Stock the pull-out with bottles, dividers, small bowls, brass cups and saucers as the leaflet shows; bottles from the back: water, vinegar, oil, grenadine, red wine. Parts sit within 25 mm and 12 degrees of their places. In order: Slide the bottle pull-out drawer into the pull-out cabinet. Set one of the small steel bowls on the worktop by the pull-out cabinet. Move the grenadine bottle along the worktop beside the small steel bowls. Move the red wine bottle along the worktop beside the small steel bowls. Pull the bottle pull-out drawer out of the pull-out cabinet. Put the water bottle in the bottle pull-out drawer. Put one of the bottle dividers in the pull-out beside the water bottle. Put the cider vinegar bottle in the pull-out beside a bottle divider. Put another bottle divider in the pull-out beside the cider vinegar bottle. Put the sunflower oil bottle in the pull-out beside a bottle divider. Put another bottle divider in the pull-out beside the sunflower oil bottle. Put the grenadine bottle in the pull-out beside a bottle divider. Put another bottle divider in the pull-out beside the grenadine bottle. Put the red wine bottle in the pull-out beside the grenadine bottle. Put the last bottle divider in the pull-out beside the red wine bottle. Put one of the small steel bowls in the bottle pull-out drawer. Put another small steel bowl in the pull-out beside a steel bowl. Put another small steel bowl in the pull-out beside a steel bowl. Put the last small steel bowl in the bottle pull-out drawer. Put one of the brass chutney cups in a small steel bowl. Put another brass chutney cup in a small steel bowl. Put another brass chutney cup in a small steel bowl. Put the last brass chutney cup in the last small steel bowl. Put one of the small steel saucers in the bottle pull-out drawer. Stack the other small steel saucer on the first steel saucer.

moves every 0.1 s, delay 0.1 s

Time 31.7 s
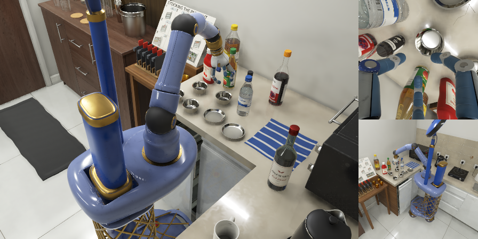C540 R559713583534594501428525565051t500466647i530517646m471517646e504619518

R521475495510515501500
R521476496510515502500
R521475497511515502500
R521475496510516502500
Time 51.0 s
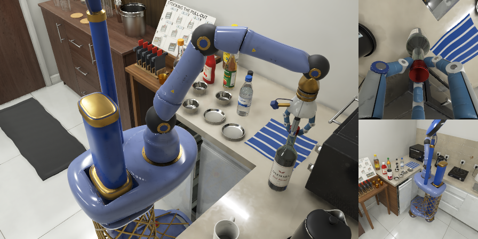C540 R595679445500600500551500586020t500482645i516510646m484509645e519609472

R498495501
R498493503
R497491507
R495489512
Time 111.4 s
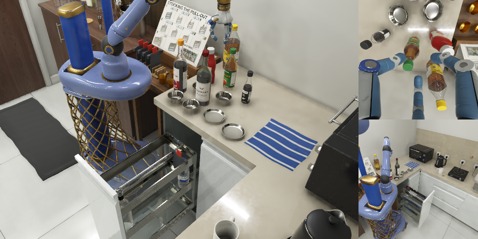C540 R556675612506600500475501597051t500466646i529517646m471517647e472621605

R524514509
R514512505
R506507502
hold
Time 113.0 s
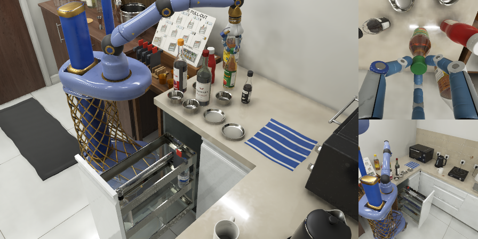C540 R569691614507600500475502597028t500480647i520511647m480512648e484634607

Rt500514491i480489487m521488486
Rm520488488
Rt500512494i483491491m518490490
hold
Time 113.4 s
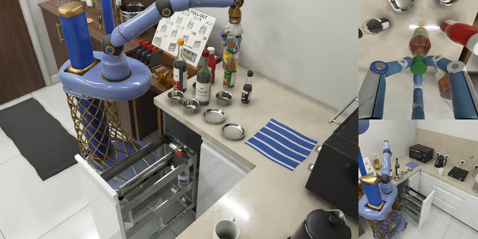C540 R569691614507600500475502597025t500480646i518510646m481510646e484634607

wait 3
R499498500
hold
hold
R500495500
R500492499
R499486498500501500500t500514493i480490489m521489489
R498481497t500516492i477489487m523488487
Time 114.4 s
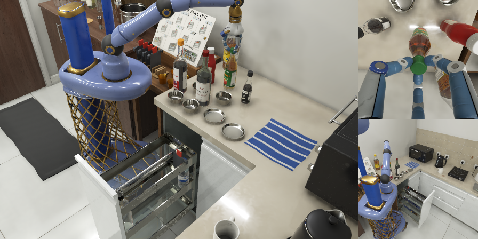C540 R569689613507600500475502597025t500480646i519510646m481511646e484634607

R496477492500501500500t500518490i475487484m525487484
R495477486500502500500
R493477478500503500500
R491479472500503500500t500518491
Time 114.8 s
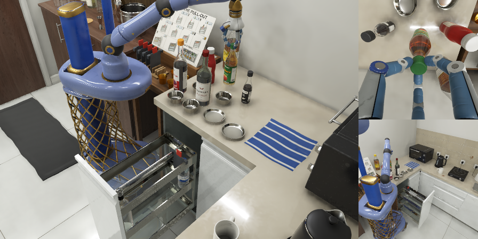C540 R567680608507600500478501598025t500481645i519510646m481511646e483633605

R489481465500504500500
R487484459500504500500
R485489453500504500500
R483493450500505500500
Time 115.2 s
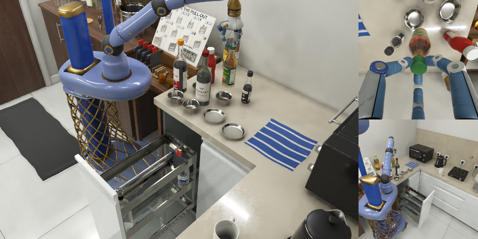C540 R563674593507600500483501599025t500481645i519510646m481511646e480630600

R480496449499505500500
R478497450499505500500
R475498452500504500500e481488485
R473499453500504500500
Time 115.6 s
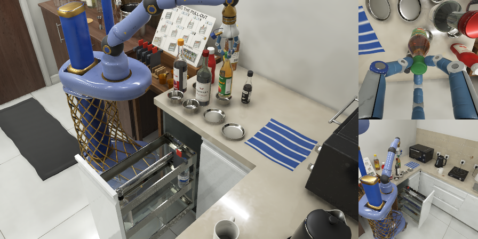C540 R552674568507600500491501600025t500481645i519510646m481511646e470623589

R470501455500505500500
R467502457500505500500
R464504461499504500500
R461505465499504500500
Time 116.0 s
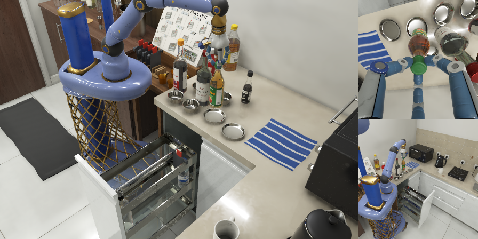C540 R540676551507600499497501600025t500481645i519510646m481511646e462619585

R458507468500504500500
R456508471500505500500
R455509474500505500500
R454511477499504501500
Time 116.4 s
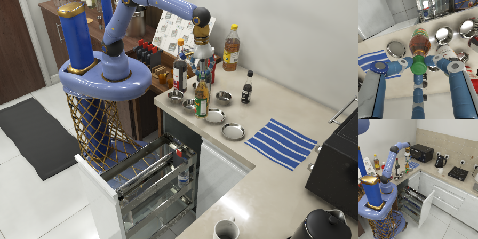C540 R519682536508600499505501600025t500481645i519510646m481511646e447611583

R455515481500505501500
R457518484500505501500
R463523487500505500500
R469527489500505500500
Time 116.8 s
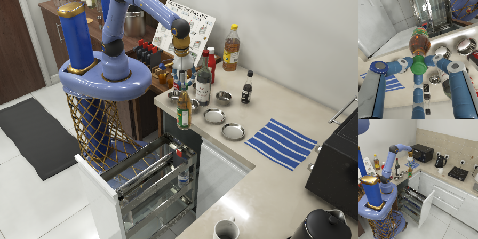C540 R502690530507600498511501599025t500481645i519510646m481511646e441608584

R475533492500505501500
R481538494499505501500i474488484m525487485
R487541496499505500500
R493542498500505500500
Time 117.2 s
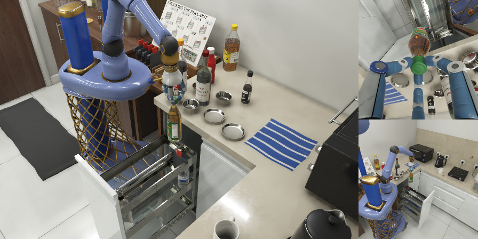C540 R492707526506600497519501598025t500481645i518510646m481511646e439608582

R497540500500504500500
R499535501499503500500
R499528501499503500500
R500522500
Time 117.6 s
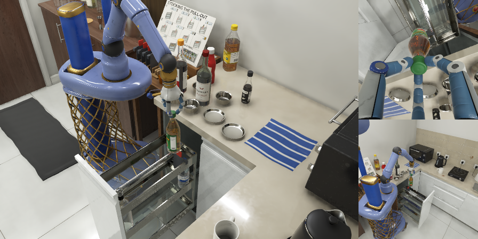C540 R491727526506600497525502597025t500481645i518510646m481511646e444614575

R500515500500502499500
R499509501
R499502501
hold
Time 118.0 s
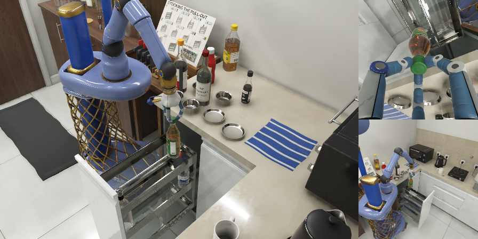C540 R491732526507600497527501596025t500481645i518510646m481511646e446615572

hold
R499500501
R498504501
R498513502
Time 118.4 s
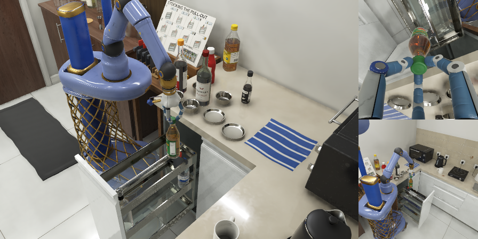C540 R491733526507600497527501596025t500481645i518510646m481511646e446616572

R498521502
R498531502
R498539502
R500544501500500500500e520525482
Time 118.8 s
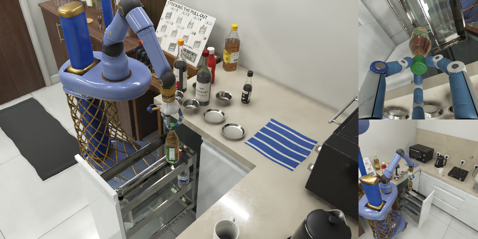C540 R490746527507600497526501596025t500481645i518510646m481511646e449620568

R501545501501500500500e521529482
R502546501501500500500e518532480
R502546501501500500500
R503545501502500499500
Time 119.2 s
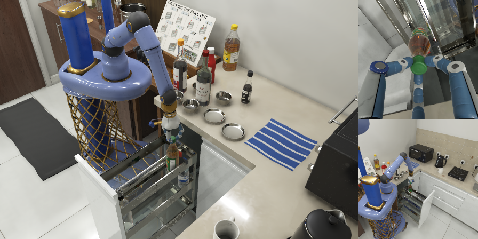C540 R491767527506600499526499596025t500481645i518510646m481511646e458633559

R503544500503500499500
R501541498504500499500
R499537495505500498500
R497532493507500497500
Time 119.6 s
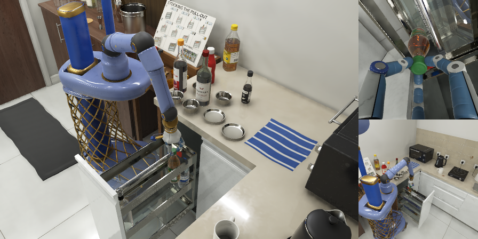C540 R492788527507600505526493596025t500481645i518510646m481511646e461650549

R495528491509500497500
R496524492509500497500
R497521494507500498500
R498518496504500498500t500517491i474486483
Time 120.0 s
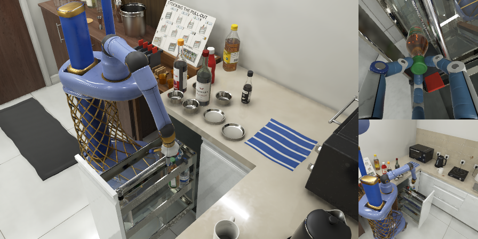C540 R490801524510598517526481595025t500481645i518510646m481511646e455667539

R499516498502500499500
R499513499501500499500
R499511500
R499507500
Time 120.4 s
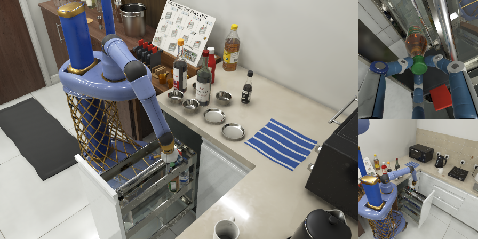C540 R490809523511597520525478594025t500482645i518510646m481511646e453677536

R500504500
R501501500
hold
hold
R501501500t500508497i486493493m514493494
